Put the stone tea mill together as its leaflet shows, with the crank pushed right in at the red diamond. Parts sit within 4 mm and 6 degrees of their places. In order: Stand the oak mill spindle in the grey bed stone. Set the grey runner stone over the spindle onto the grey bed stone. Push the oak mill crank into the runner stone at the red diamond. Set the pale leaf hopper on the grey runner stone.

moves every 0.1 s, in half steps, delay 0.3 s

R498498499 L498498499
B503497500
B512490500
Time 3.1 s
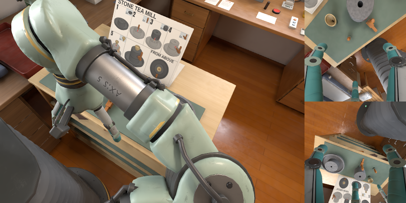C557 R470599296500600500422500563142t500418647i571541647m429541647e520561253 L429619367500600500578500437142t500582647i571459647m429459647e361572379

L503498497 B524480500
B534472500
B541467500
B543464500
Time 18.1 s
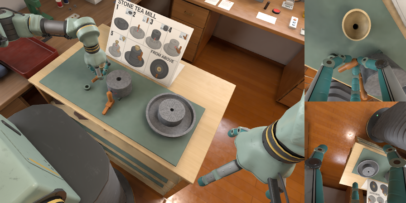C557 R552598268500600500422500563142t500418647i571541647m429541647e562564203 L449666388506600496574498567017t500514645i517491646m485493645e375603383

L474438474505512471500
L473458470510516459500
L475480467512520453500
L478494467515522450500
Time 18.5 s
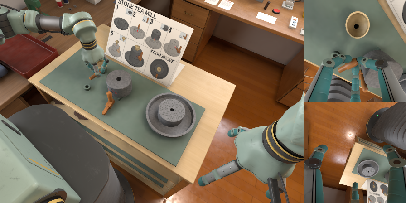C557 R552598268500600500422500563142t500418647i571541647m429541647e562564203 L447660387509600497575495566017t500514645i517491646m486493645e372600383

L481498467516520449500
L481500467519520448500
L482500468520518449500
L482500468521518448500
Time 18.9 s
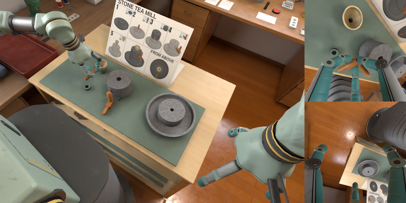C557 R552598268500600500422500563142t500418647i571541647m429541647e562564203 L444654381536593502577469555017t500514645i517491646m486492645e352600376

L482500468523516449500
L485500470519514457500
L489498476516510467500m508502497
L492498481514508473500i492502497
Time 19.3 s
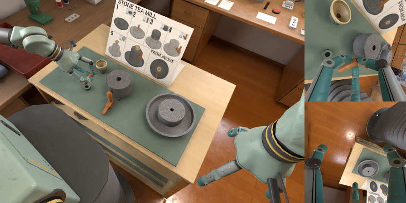C557 R552598268500600500422500563142t500418647i571541647m429541647e562564203 L442654375564576508568439540017t500514645i517491646m486492645e334597366

L494500482512506476500
L496500479509506479500
L497500482508506483500
L493500489508504486500
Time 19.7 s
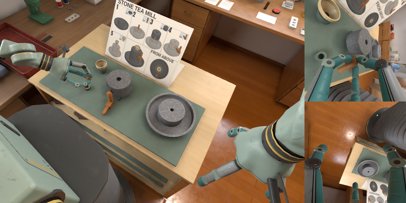C557 R552598268500600500422500563142t500418647i571541647m429541647e562564203 L440654371580560510555422528017t500514645i517491646m486492645e327593360

L492500491507502488500
L491500492507500488500
L492500491507500488500
L493500492507502488500m509503496
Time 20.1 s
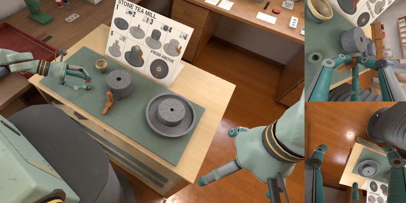C557 R552598268500600500422500563142t500418647i571541647m429541647e562564203 L440654368587548510545413520017t500514645i517491646m486492645e324597356

L495498491507502488500
L493500484513504477500
L487502474520504465500
L484512469525504459500e483588412
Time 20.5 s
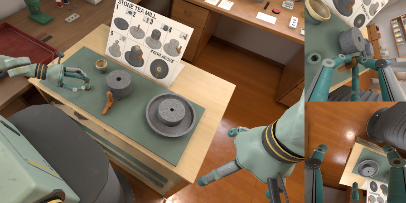C557 R552598268500600500422500563142t500418647i571541647m429541647e562564203 L438654367591540512538409516017t500514645i517491646m486492645e321603350

L485522470527502457500e497584423
L490538477522500466500i491501497e510568452
L493552487515500478500e519550479
L498554493e520532501
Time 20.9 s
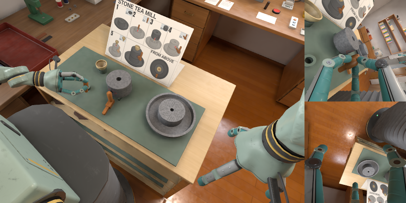C557 R552598268500600500422500563142t500418647i571541647m429541647e562564203 L437655363597521513521402504017t500514645i517491646m486492645e317615337

L500546497i491502497e518520509
L498530499e512510510
Le507502508
hold
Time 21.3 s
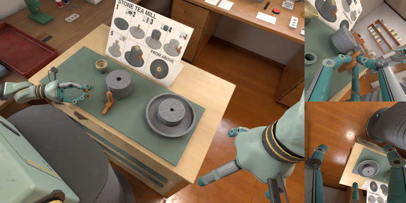C557 R552598268500600500422500563142t500418647i571541647m429541647e562564203 L436663360599504514505400493017t500514645i517490646m486492645e320626331

hold
Lm509502496
hold
L500502497
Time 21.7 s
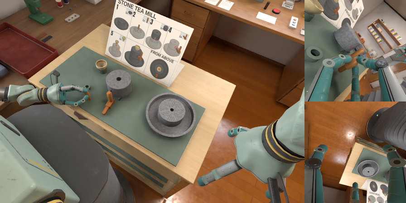C557 R552598268500600500422500563142t500418647i571541647m429541647e562564203 L436667360599504514505400493017t500514645i517490646m486492645e321627333

L500506497
L500510497502500501500e505502509
L498510499i491503496e506498512
Le504498511
L498502499
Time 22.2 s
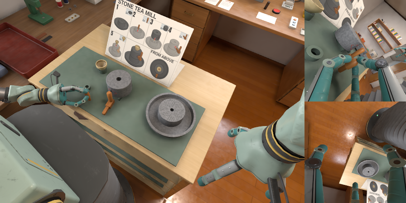C557 R552598268500600500422500563142t500418647i571541647m429541647e562564203 L436668360599504514505400493017t500514645i517490646m486492645e322627332

L498500499t500498499
L498498499
Lt500498500
hold
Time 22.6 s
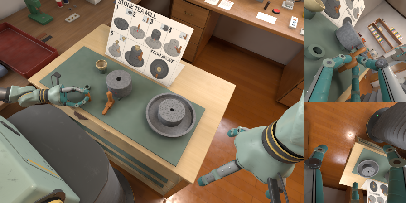C557 R552598268500600500422500563142t500418647i571541647m429541647e562564203 L436669360599505514506400492017t500514645i517491646m486492645e322627334

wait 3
Li492502497m508502497
Lt500499500i497501499m503501499
Lt500501500i501500500m499500500
Lt500502500i502499500m498499500
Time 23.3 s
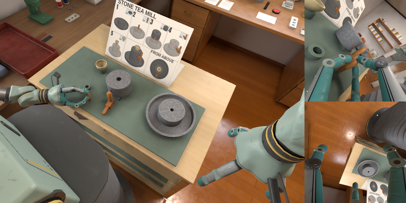C557 R552598268500600500422500563142t500418647i571541647m429541647e562564203 L436669360599505514506400493017t500514646i517491646m486492645e322627334

Lt500503500i503498500m498498500
Lt500504500i503498500m497497500
Lt500512500i509494500m491494500
Lt500515500i510493500m488493500
Lt500513501m490494501
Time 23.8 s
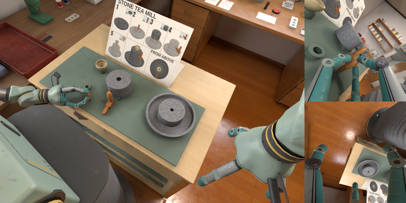C557 R552598268500600500422500563142t500418647i571541647m429541647e562564203 L436669360599505514506400493021t500516646i518491646m484492646e322627334

Lm494496501
hold
hold
Lt500501500
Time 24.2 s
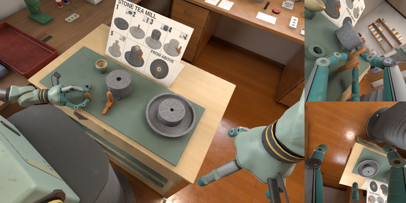C557 R552598268500600500422500563142t500418647i571541647m429541647e562564203 L436669360599505514506400493046t500531646i528484646m473485646e322627334

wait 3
L485482496t500507500i505497501m494496500
L473468496499500502500t500508500i507496500m492495500e479454514
L464456497490498510500m493496500e468424523
L468456498477496520500e472414529
L484464497464494532500e475422521
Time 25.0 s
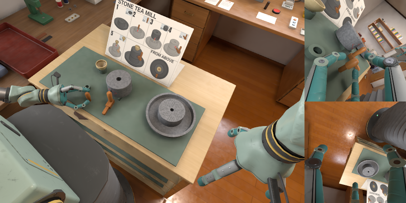C557 R552598268500600500422500563142t500418647i571541647m429541647e562564203 L435669360599505514506400493053t500535647i530482646m470483647e322626334

L500474497456492539500e482448509
L510482498453488542500
L511484496453486542500e495514483
L510486498454482545500e508530493
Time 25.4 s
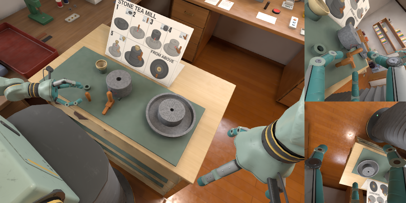C557 R552598268500600500422500563142t500418647i571541647m429541647e562564203 L430662360597518515517402506068t500542647i536479646m464479647e316611338

L510486500455478546500e523532519
L509486502458474546500e538522546
L510488500461472543500e551512567
L509488502466472542500e561512575
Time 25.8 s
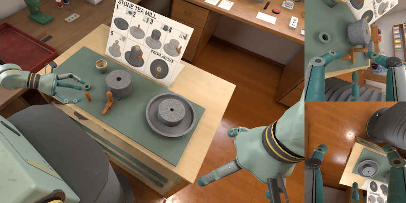C557 R552598268500600500422500563142t500418647i571541647m429541647e562564203 L432660360589544512538413533068t500542647i537479646m464479647e315611336

L509488502469472542500
L507488501469470542500
L507488501472468541500
L510488500475466541500
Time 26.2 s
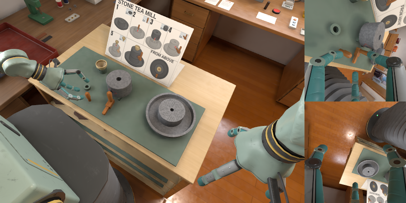C557 R552598268500600500422500563142t500418647i571541647m429541647e562564203 L434658360569572510551442564068t500542647i537479646m464479647e323615346

L511488499476464545500
L513488500478460546500
L513486500481460546500e623480573
L513488500485460544500e610462568
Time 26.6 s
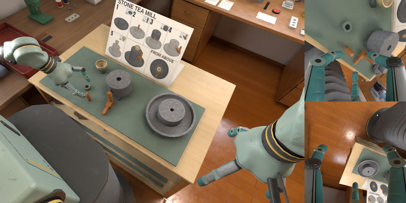C557 R552598268500600500422500563142t500418647i571541647m429541647e562564203 L435657360549587507549466580068t500542647i537479646m464479647e339621359

L510496500490466541500e594458555
L507506501494472533500e572466538
L503520500495480522500e545480521
L500526500497488513500e522490510
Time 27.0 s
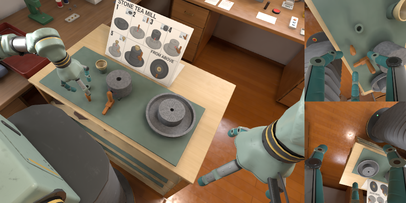C557 R552598268500600500422500563142t500418647i571541647m429541647e562564203 L437656361517598502530492595068t500542647i537479646m464479647e361619373

L498520499e510498503
Le504498501
hold
hold
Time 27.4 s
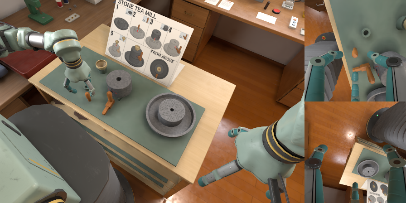C557 R552599268500600500422500563142t500418647i571541647m429541647e562564203 L437659361500600500516500599068t500542647i537479646m464479647e370614378

hold
L497520500t500491500i493504500m507504500e497504497
L497540500t500488500i490506500m511506500e494508495
L496550499t500488500i490506500e492516491
L497542497t500487500i490506500m511506500e495518491
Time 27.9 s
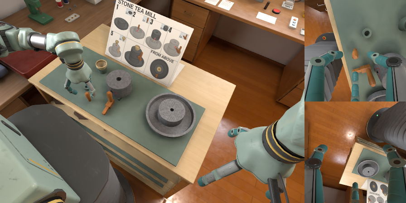C557 R552598268500600500422500563142t500418647i571541647m429541647e562564203 L437660361500600500516500599068t500542647i537479646m464479647e371614378

L497526497t500487500i490506500m511506500
L498510499t500487500i490506500m511506500
Lt500488500i490506500m511507500
Lt500494500i490506500m505503500
